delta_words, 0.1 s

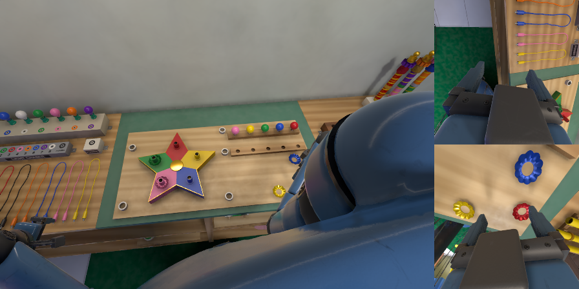R 369 764 376, -1 100 0, 79 0 61, 93. L -536 659 100, -33 91 24, 15 -20 97, 94. Base. Camera 1617, 0 83 56, 100 0 0

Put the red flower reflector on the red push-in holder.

R right 39 down 22 away 3 ccw 1 L right 0 B500500500
